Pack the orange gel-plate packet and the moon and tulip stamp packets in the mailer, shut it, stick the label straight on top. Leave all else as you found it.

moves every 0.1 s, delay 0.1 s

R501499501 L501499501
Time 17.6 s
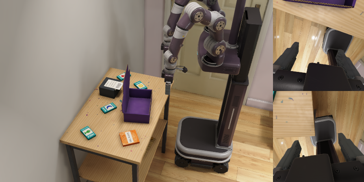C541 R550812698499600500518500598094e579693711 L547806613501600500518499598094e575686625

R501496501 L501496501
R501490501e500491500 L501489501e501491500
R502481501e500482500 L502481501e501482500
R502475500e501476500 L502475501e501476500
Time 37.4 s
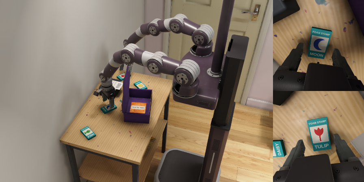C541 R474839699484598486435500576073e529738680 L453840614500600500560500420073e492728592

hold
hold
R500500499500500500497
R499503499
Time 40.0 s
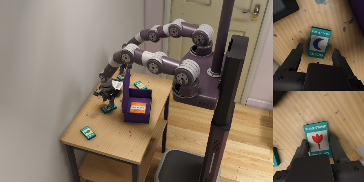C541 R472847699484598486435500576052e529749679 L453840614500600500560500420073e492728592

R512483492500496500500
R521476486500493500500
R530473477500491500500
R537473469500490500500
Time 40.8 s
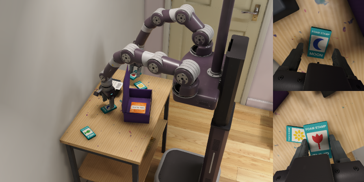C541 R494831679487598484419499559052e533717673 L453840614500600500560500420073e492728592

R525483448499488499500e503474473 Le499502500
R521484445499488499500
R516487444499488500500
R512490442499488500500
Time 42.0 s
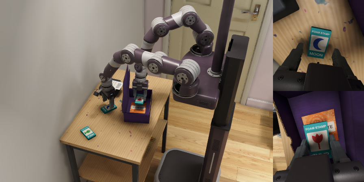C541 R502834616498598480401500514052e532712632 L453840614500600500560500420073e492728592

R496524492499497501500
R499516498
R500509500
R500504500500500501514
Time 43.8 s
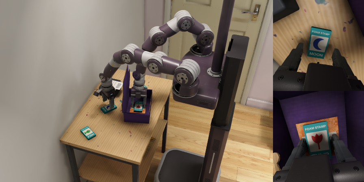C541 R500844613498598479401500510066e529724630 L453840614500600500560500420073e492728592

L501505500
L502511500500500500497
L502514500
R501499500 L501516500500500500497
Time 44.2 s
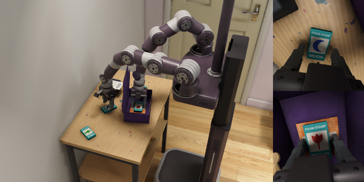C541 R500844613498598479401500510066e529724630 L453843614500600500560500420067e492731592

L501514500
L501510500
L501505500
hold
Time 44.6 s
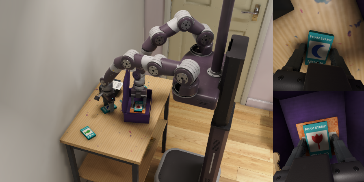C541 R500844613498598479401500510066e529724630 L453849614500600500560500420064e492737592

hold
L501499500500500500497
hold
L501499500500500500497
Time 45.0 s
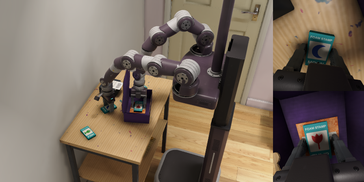C541 R500844613498598479401500510066e529724630 L453849614500600500560500420061e492738592

hold
L502499499500500501497
hold
L501499500500500500497
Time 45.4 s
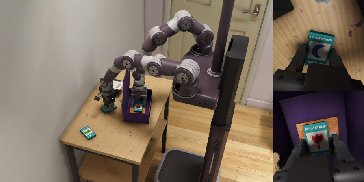C541 R500844613498598479401500510066e529724630 L453849614499600500560500420056e492738592

hold
L501498500500500500497
hold
L501499500
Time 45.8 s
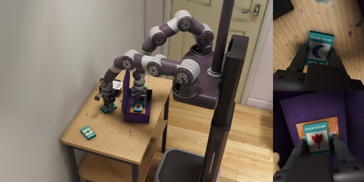C541 R500844613498598479401500510066e529724630 L453849614500600500560500420053e492738592

hold
hold
hold
R501493500 L501494500
R501484500 L501488500500499500500
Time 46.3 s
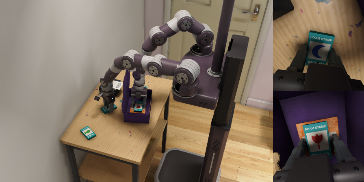C541 R500844613498598479401500510066e529724630 L453849614500600500560500420053e492738592

R502471501 L501475501500497500500
R503462503501500500500 L501463501500495500500
R506460512502500500500 L501451502500492500500
R510465523504500500497 L503445501500491500500
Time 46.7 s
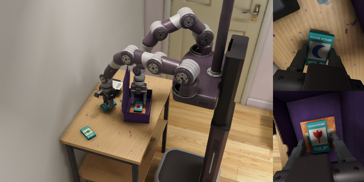C541 R500833614497598480401499510066e531714630 L453840614499600500563500422053e492728592

R514476538506500500500 L504441501500491500500
R517487550507500500497 L505440501500491499500
R517493556507500500500 L507441501500490499500
R516495558508500499497 L509440500500490499500
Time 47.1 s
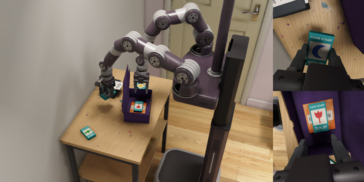C541 R505823628497599487401498510060e534702637 L454817614499600501572501431053e495707591

R514493556508500498500 L512441499499490499500
R511490551507500498497 L515441498499490499500
R507489539506500498500 L520444498500491499500
R505490527505500498497e496490514 L524445497500491500500e514476494
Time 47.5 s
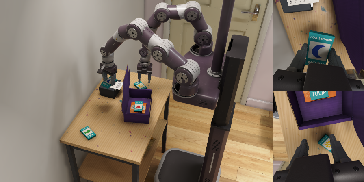C541 R510820651498600496401499510054e535697649 L458793614499600500582501442053e503687588

R503493515 L530449495500490499500e531463488
R502497506501500499497 L536455494500490500500
R500498501501500500500 L544465494500490500500
R501500500501500500497 L550481494500491499500
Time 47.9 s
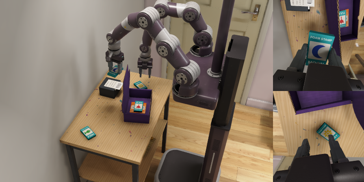C541 R511817658500600499400500510048e534694654 L470772613499600501589501454053e516671582

L552499495500491499500
R501500500500501500497 L550517497500490499500
L544532498499490498500
L536543499500491498500
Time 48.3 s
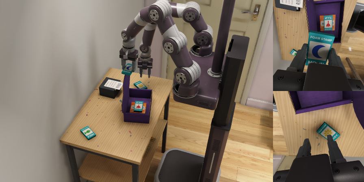C541 R511817658500600500401500510042e534694653 L490771611498600501594502467053e528662580

L528550500500491499500
L521553500500491500500
R501499499 L516555501500491500500
R501499499500500500497 L510556502501491500500
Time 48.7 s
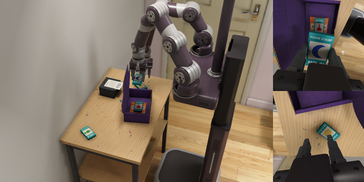C541 R511817658500600500401500511042e534694653 L502791611500600499598500480053e524670590

L505557502501494500500
L501557502501496500500
L497558502
L494556502
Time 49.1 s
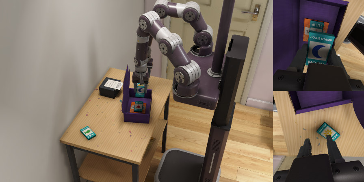C541 R511817658500600500401500511039e534694653 L505815612500600499599500489053e515689602

L493550501
L493542501
L496530501
L498519500
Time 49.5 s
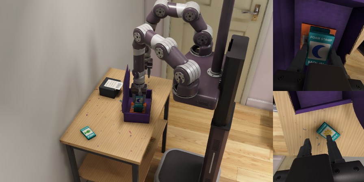C541 R511817658500600500401500511039e534694653 L502836613500600500599499490053e508709607

L500510500
L500505500500500501514
Le504504496
Le504503495
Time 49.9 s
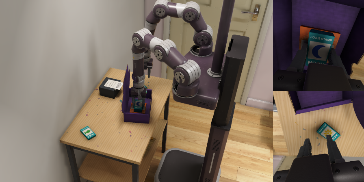C541 R511817658500600500401500511039e534694653 L501841613500600500599500490061e507714607

Le504501495
Le504501495
L501499499
Le504501495
Le504501495
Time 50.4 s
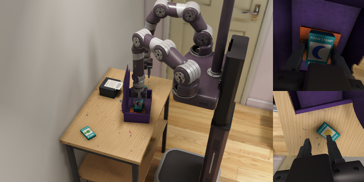C541 R511817658500600500401500511039e534694653 L501842613500600500599500490067e507715607

Le504501495
L501499499500500500500
hold
L501498499
L503493499
L506485498
L511472496
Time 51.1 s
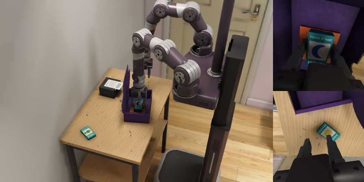C541 R511817658500600500401500511039e534694653 L502841613500600500599500490067e507714607

L515461494
L517455493
L517458493
L514468494
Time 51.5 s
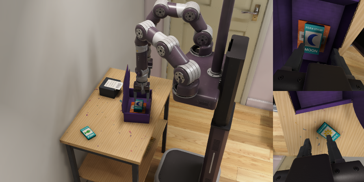C541 R511817658500600500401500511039e534694653 L507826611500600500599501490067e512699605

L509480496
L504490498
hold
hold
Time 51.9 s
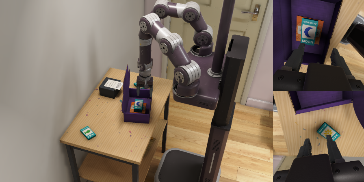C541 R511817658500600500401500511039e534694653 L511817609500600500599500490067e516690603

hold
B499499501
B492495511
B480488527
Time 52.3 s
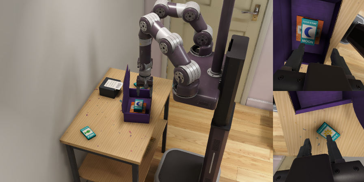C541 R511817658500600500401500510039e534694653 L511817609500600500599500490067e517690603

B467479545
B459473557
B455471562
B458474557
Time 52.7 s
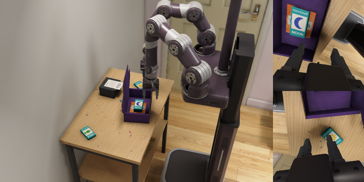C541 R517817651500600500400500499039e541694650 L523817603500600500600500501067e530690598

B467479545
B480487528
hold
hold
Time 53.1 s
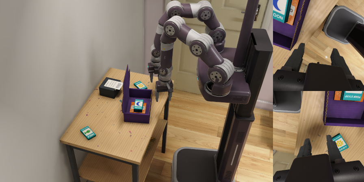C541 R528816646500600500401500486039e550694646 L540816598499600500599501515067e545690593

hold
hold
hold
hold
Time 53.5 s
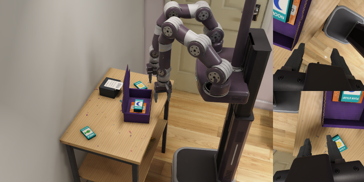C541 R525817645500600500401500485039e550694646 L537817598500600500599500515067e545690593

hold
hold
hold
hold
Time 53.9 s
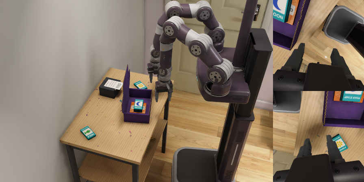C541 R526817645500600500401500486039e550694646 L538817598500600500599500515067e545690593

R498495501499501500500 L496494497501501500474
R493490504498502500500 L488489494502502499500
R485484508496503500500 L476481489504503498500
R478479511494504499500 L466475484506504497500
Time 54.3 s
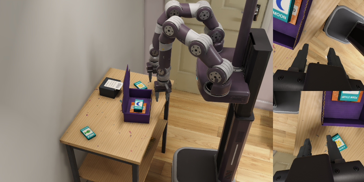C541 R525815646500600499401500487039e550693647 L536815597500600500599500513041e545688591

R472474512493505499500 L459472480507505497500
R470474512493506500500 L456472478506506498500
R469474512493506500500 L454473478506506499500
R468475512493506500500 L453475478507506499500
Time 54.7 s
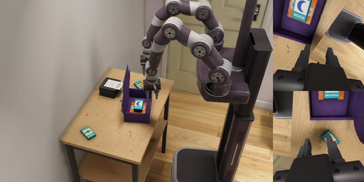C541 R514806651501599489400500494039e550690654 L519804590505599510600495506041e542682575

R467477511493505500500 L453479479507505500500
R465479510492506500500 L451481478507505502500
R464483508493506501500 L451485478507505503500
R466488505493505501500 L452491480507505503500
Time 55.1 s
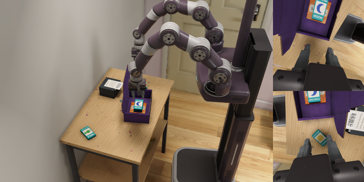C541 R499796656500598479400500502039e548691660 L499795581506598520600494498041e538683563

R472496502494504501500 L457499484507504503500
R479503499495504501500 L466506489506503503500
R488506497 L480509495504502503500
R496505498499502501500 L492507499502501502500
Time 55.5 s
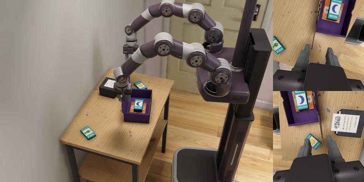C541 R487794657498596470400500509039e543698663 L481794574505596529600498491041e531693556

R500502499 L499504501
L501501501
hold
hold
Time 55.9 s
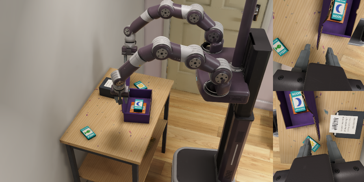C541 R485795656497595470401500510039e542700663 L478796573503595531599500490041e529696555

hold
hold
hold
L502499501
hold
